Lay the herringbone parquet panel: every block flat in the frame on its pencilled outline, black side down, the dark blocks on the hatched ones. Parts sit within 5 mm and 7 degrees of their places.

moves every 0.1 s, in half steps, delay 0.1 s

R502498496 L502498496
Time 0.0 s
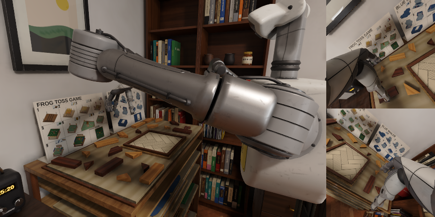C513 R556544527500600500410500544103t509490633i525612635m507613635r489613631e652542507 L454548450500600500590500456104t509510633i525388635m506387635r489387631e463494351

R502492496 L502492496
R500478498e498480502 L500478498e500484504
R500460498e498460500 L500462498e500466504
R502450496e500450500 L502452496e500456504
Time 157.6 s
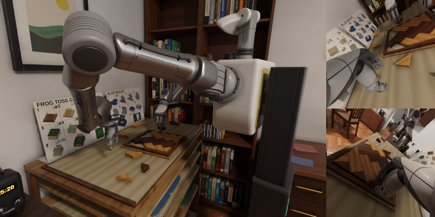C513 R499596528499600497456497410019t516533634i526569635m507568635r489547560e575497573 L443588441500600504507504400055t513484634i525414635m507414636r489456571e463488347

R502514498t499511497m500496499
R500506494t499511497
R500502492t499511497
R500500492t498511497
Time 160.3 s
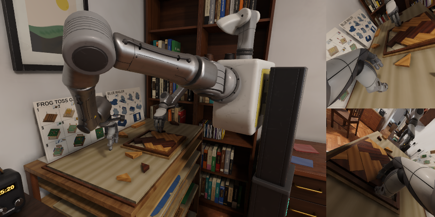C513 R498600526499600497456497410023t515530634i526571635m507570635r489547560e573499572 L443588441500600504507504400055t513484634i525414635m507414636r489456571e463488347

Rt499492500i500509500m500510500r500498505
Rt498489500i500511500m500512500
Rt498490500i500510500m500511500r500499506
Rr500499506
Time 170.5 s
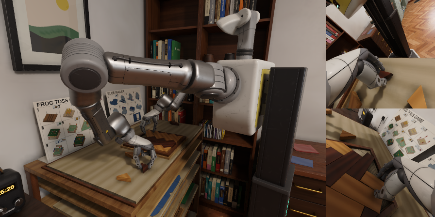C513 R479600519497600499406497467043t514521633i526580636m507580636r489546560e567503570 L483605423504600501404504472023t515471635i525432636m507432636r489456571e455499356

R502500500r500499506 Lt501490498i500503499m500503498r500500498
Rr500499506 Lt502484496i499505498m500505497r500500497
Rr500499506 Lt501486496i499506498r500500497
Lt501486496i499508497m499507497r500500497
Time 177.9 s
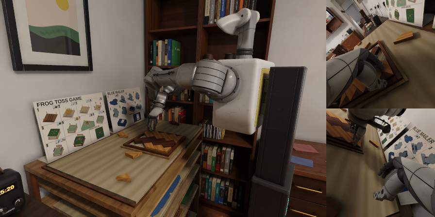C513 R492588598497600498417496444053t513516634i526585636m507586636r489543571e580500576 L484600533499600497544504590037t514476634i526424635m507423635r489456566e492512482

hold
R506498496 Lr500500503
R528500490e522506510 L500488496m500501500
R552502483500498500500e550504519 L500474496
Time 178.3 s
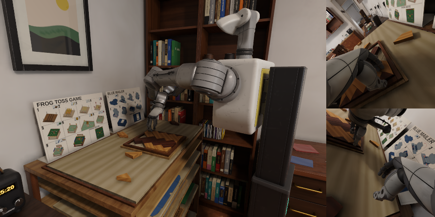C513 R494588597497600498417496444053t513516634i526585636m507586636r489543571e583500577 L483599533499600497544504590037t514476634i526423635m507423635r489456571e492511482

R568504481500482500500e552514519 L502462496
R570504481500464500500 L502462492500498500500
R552506483500440498500 L496474474500484500500
R528502488500422498500 L487486450500464500500
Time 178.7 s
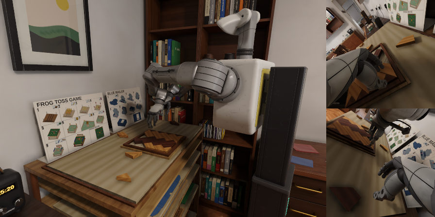C513 R508589594497600498434497425054t513516634i526585636m507586636r489543571e590501580 L484592531498600497539504592036t514476634i526423635m507424635r489456571e489506480

R516500490500414498500e422566477 L481496420500444498500e437500453
R518500490500412498500 L479500398500428498500e417498431
R522500490500412498500 L479498390500420498500e409500413
R524498488500412498500 L480498388500416498500e409506401
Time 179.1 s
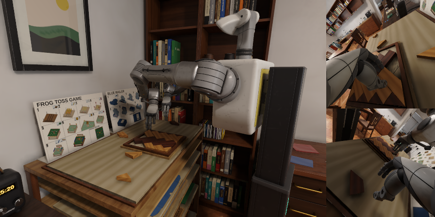C513 R511590593498600497485497401054t513516634i526585636m507586636r489543571e580509576 L480592515499600497499503600036t514476634i526423635m507424635r489456571e477504470

R522498488500412496500 L478498388498418498500e415506391
R522498488500412496500 L478498388498418498500
R522500486500412498500 L478500388500418498500
R522498486502410498500e462488477 L476500388500418498500
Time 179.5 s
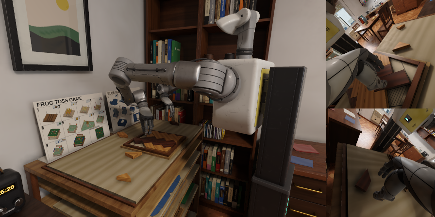C513 R516591592501600496555496416054t513516634i526585636m507586636r489543571e564514568 L474592489501600498436502577036t514476634i526423635m507424635r489456571e453503438

R524498488502412498500e478478484 L478500388500418498500
R524496490502412498500 L480498388500416496500
R524498490502412498500 L481498390500418496500
R524500490500412498500e498452494 L479500390500418498500
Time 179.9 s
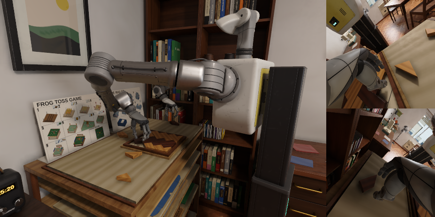C513 R521591590503600499594497467054t513516634i526585636m507586636r489543571e563503567 L470592466503600500403503526036t514476634i526423635m507424635r489456571e445501402

R524498492500412498500e506458500 L479500390500418498500e514484336
R522498494500416498500e514458502 L481498390500418498500
R518498494500430500500e514472506 L481498392500418500500
R514498496500450500500e514488508 L481498392500420500500
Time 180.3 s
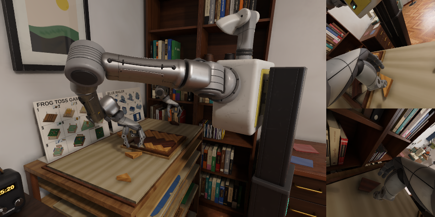C513 R525591589503600500596497527054t513516634i526585636m507586636r489543571e567493568 L465592442503600501407503465036t514476634i526423635m507424635r489456571e452496366

R508498498500474500500 L481498394500420498500
R504500500 L483498394500420500500
L483498394500420500500
L483498396500424500500
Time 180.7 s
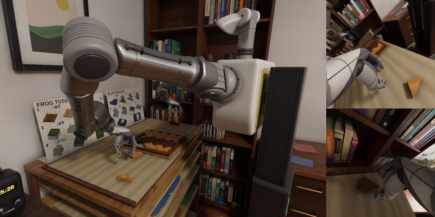C513 R525591589503600501592497538054t513516634i526585636m507586636r489543571e569492569 L460591419502600503444504417036t514476634i526423635m507424635r489456571e470490337

L487498416500438500500
L491498440500454502500
L496498470500476502500
hold
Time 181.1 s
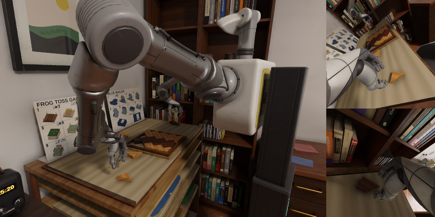C513 R526591589503600501593497538054t513516634i526585636m507586636r489543571e568492569 L457591405501600503476504403036t514476634i526423635m507424635r489456571e483484327

hold
hold
hold
hold
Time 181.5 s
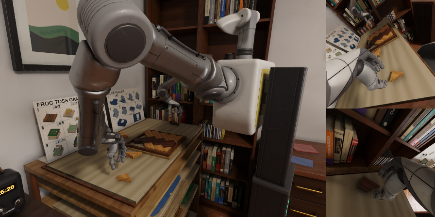C513 R525591589504600501593496538054t513516634i526585636m507586636r489543571e568492569 L457591405501600503476503403036t514476634i526423635m507424635r489456571e483484327

R504498502 L504498502
L504498504
R504500502 L504496504
hold
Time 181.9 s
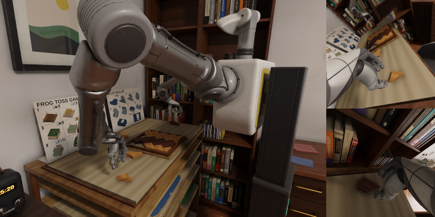C513 R525591589503600501593497538054t513516634i526585636m507586636r489543571e568492569 L457591406501600503476503403036t514476634i526423635m507424635r489456571e482484327

hold
R502500502 L504498500
R498514514502498500500
R494528524502496500500
R492536522500496500500
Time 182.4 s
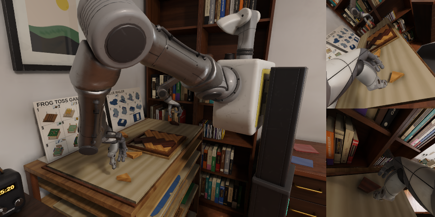C513 R525592590503600501592496538054t513516634i526585636m507586636r489543571e568493569 L458591406501600503476504403036t514476634i526423635m507424635r489456571e482484327

R494536516500496500500
R500534508
R502530502
R504526500
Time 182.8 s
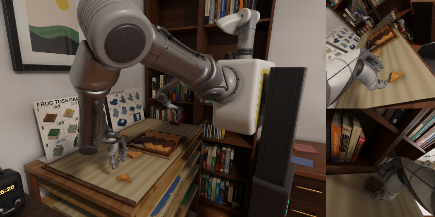C513 R523601594504600501591496540054t513516634i526585636m507586636r489543571e565501568 L457591406501600503476503403036t514476634i526423635m507424635r489456571e482484327

R504520500
hold
R502502500
hold
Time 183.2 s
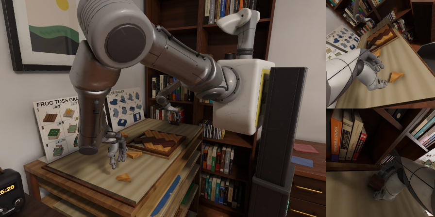C513 R523605594504600502591496541054t513516634i526585636m507586636r489543571e564503568 L458591406501600503476503403036t514476634i526423635m507424635r489456571e482484327

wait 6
Rt501504500i500496500m500496500
Rt501505500i500495500m500494500
Rt501505500i500495500
Rt501505500i500494500m500494500
Rt501505500i500494500m500494500
